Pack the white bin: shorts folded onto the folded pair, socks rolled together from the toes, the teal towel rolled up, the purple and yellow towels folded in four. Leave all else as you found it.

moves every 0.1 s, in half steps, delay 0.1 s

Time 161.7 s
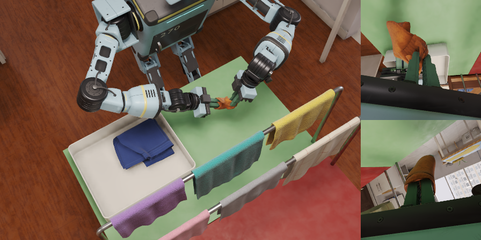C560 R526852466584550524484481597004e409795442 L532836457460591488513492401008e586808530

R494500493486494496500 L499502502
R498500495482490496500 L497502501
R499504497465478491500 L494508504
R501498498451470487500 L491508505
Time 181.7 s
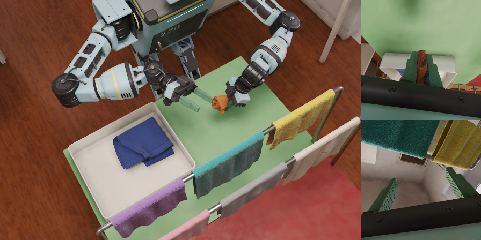C560 R508792429579502439551553568086e388797448 L526859466452587486528500404013e590824539

R526470485525522487505
R527470488525520487500
R530470487527520488506e564472485
R530470487527520488500
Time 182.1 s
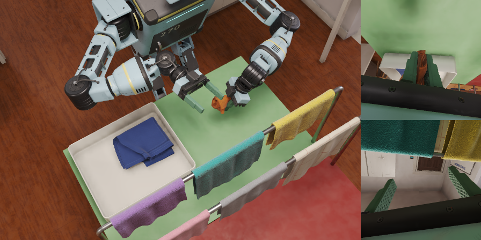C560 R514786426570509429565533568096e402793444 L526859466452587486528500404013e590824539

R532468488525520487505
R534468489525520487500
R533470491525520489503
R526474492522516490500
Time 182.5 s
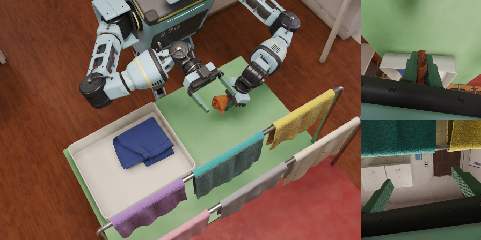C560 R521779423560519422577512562107e417788442 L526859466452587486528500404013e590824539

R518482495516512494500
R510492498508506497500
R503496499501502498500
hold
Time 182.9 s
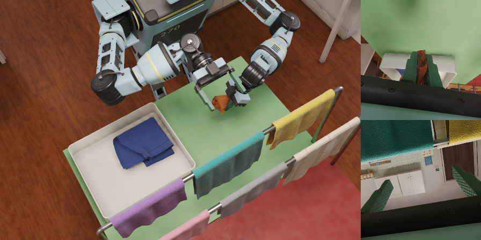C560 R525775422554526420583500556110e426784442 L526859466452587486528500404013e590824539

hold
hold
B500499500
B500498500
B500496500
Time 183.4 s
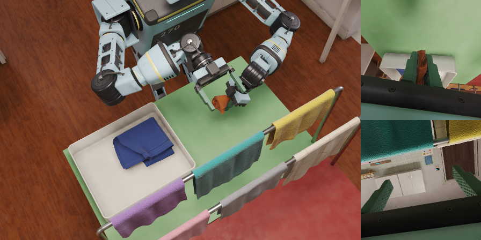C560 R525775421554526420583500555110e426784442 L526859466452587486528500404013e590824539

B500495500
B500494500
B500493500
B500491500
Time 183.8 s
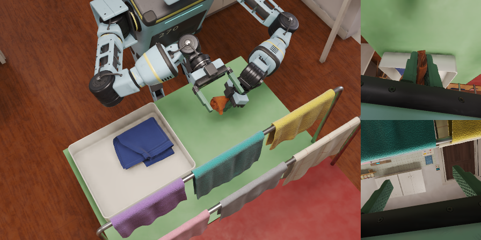C560 R523775420554526420583500555110e424784441 L524859464452587486528500404013e588824538

B500490500
B500490500
B500490500
B500490500
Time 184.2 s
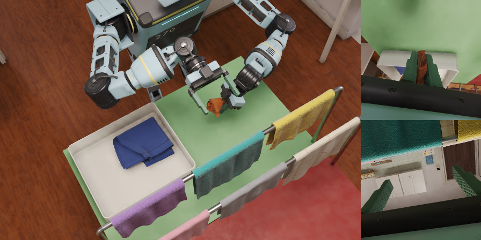C560 R520775418554526420583500555110e420784439 L520859462452587486528500404013e584824536

B500490500
B500491500
B500492500
B500492500
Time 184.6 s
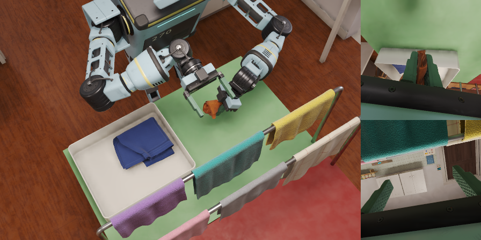C560 R516775416554526420583500555110e417784437 L517859460452587486528500404013e581824533

B500493500
B500494500
B500495500
hold
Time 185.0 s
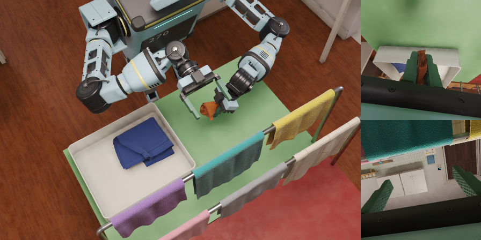C560 R513775414554526420583500555110e414784435 L514859458452587486528500404013e578824532

B500499500
hold
B500498500
B500497500
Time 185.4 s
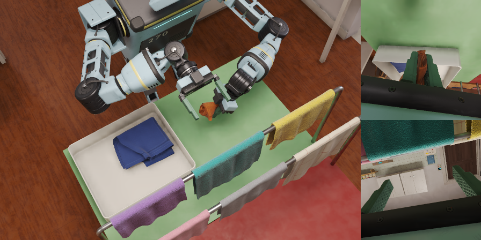C560 R513775414554526420583500556110e413784434 L514859458452587486528500404013e577824531

B500495500
B500494500
B500493500
B500492500
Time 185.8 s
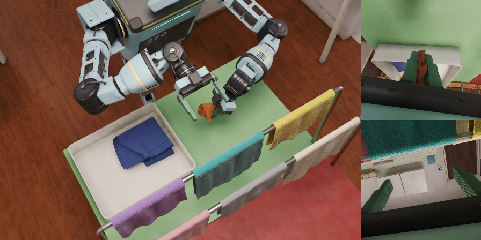C560 R511775413554526420583500555110e412784433 L512859457452587486528500404013e576824530

B500491500
B500490500
B500490500
B500490500
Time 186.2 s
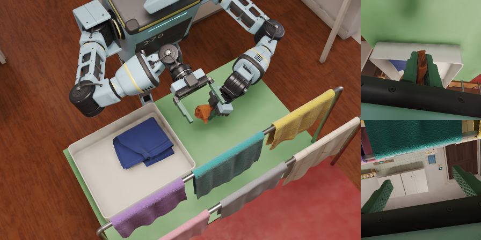C560 R508775411554526420583500555110e408784431 L509859455452587486528500404013e572824528

B500490500
B500490500
B500491500
B500492500
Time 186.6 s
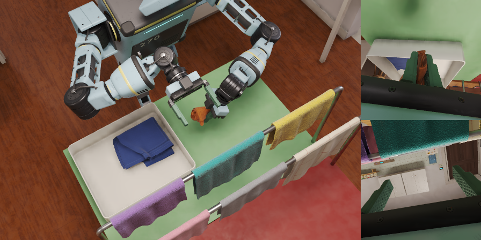C560 R504775408554526420583500556110e405784429 L505859452452587486528500404013e569824526

B500493500
B500494500
B500495500
B500496500
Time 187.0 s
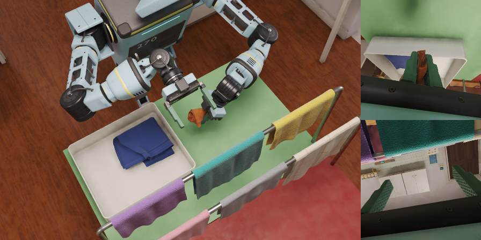C560 R501775407554526420583500556110e402784427 L502859451452587486528500404013e566824524

B500497500
hold
hold
B500498500
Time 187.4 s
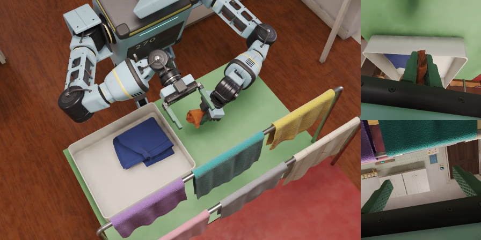C560 R500775406554526420583500556110e401784427 L501859450452587486528500404013e565824523

B500496500
B500495500
B500494500
B500492500
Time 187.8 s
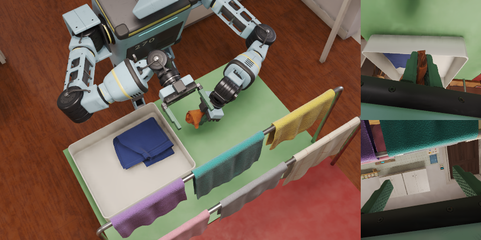C560 R499775405554526420583500555110e400784426 L500859449452587486528500404013e564824523

B500491500
B499491500
B499490500
B500490500
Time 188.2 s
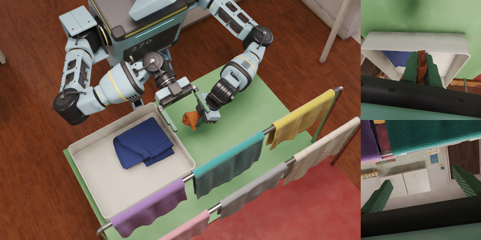C560 R496775403554526420583500555110e396784424 L497859447452587486528500404013e560824521

B500490500
B500490500
B500490500
B500491500
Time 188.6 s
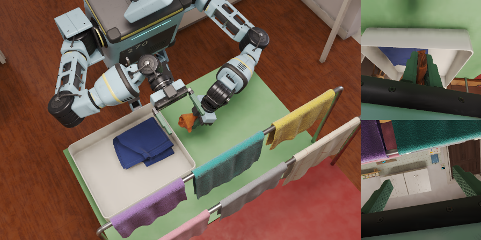C560 R492775401554526420583500556110e393784422 L493859445452587486528500404013e557824519

B500492500
B500493500
B500494500
B500495500
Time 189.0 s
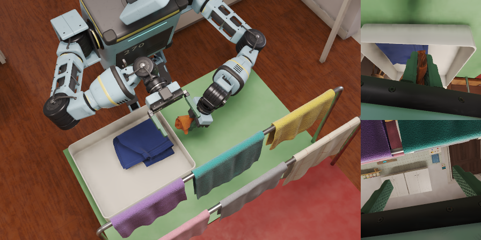C560 R489775399554526420583500556110e389784420 L490859443452587486528500404013e553824517

B500497500
B500498500
hold
B500498500
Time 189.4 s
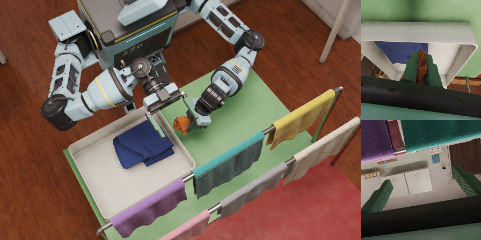C560 R487775398554526420583500556110e388784419 L488859442452587486528500404013e552824516

B500496500
B500493500
B500491500
B500491500
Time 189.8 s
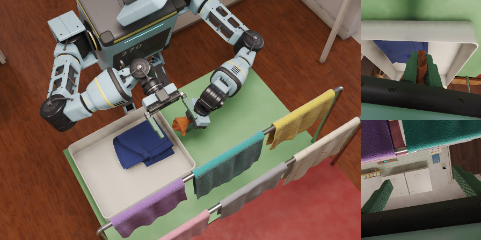C560 R486775398554526420583500555110e387784418 L487859442452587486528500404013e551824515

B500492500
B500493500
B500495500
hold
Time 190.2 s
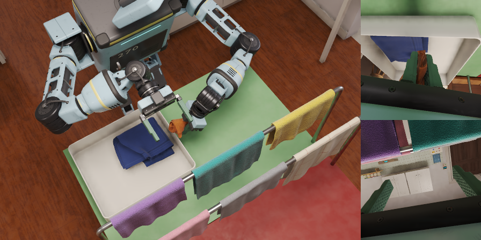C560 R483775395554526420583500556110e383784416 L484859440452587486528500404013e547824513

hold
hold
L500502489501498498500
L498502475502496496500
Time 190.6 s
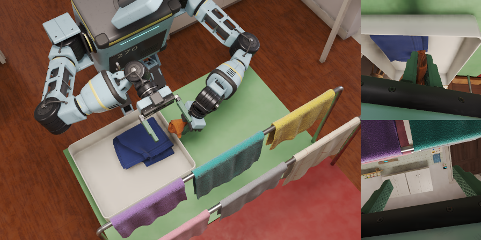C560 R483775395554526420583500556110e383784416 L483859439452587486528500404013e547824513

L498506460503496493500
L501510450504494491500
L500514447504492491500
L499518449503492488500
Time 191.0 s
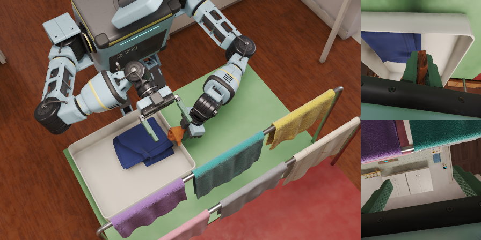C560 R482775395554526420583500555110e383784416 L483860431457589487531501405013e542822506

L496526454504490486500
L492532459505488485500
L492542468505488485500
L493548477504488486500
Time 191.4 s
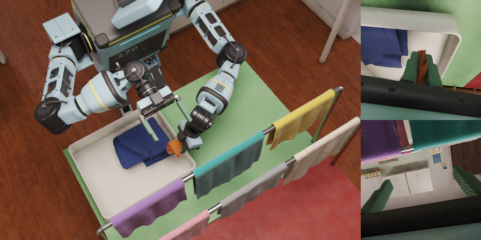C560 R482775395554526420583500555110e383784416 L482866421466593488538502407013e532820498

L494552484504488486500
L496552489504490486500
L499554493502494490500e475510491
L499556497502498495500
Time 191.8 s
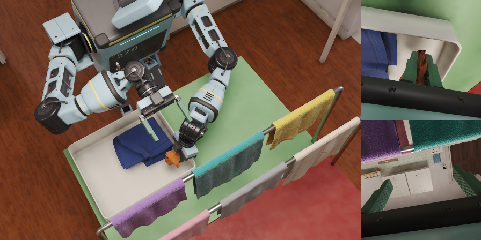C560 R482775395554526420583500555110e383784416 L481877417477597489546501411013e524822493

L500554500
L499554502501500498500
L500542500
L499530502501500498500
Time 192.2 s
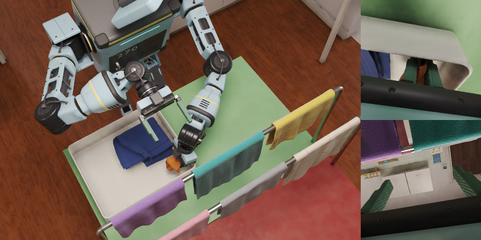C560 R482775395554526420583500555110e383784416 L481889416480597490546501411013e519826493

L502514501
L500506500
hold
hold
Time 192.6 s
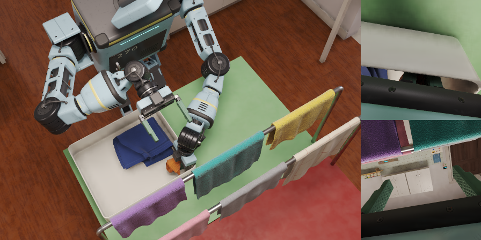C560 R482775395554526420583500556110e383784416 L481893416481598491546501411013e518828493

hold
hold
L500500500501500498511
hold
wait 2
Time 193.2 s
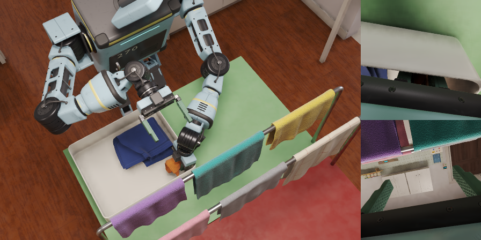C560 R482775395554526420583500555110e383784416 L481893416481598491546501411024e517828493

L500500500500500500511
hold
hold
hold
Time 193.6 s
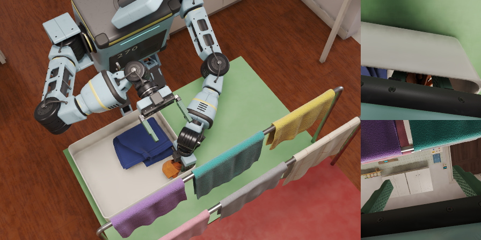C560 R482775395554526420583500555110e383784416 L481893416482598491546501411035e517828493

L500500500499500502511
hold
hold
hold
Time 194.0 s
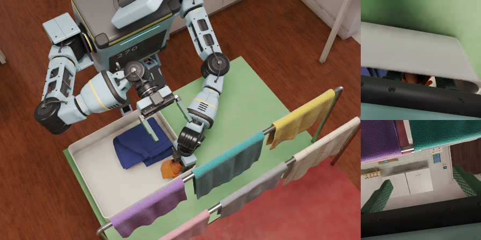C560 R482775395554526420583500556110e383784416 L481893416481598491546501411046e517828493

L500500500500500500512
hold
hold
hold
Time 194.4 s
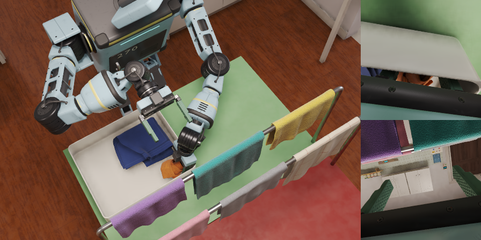C560 R482775395554526420583500555110e383784416 L481893416481598491546501411058e517828493

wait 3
L502490501501498498503
L504478502501498498506
L505466502
L509458504
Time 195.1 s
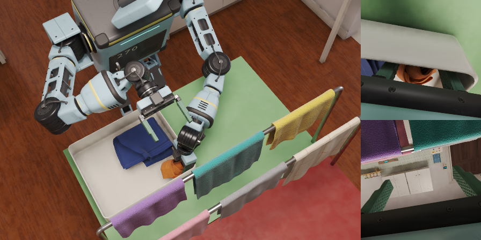C560 R482775395554526420583500556110e383784416 L481890417482598491547501412064e518827493

L509454504497500501500e528474502
L506454505
L507454503499500502500
L507454503498500504500
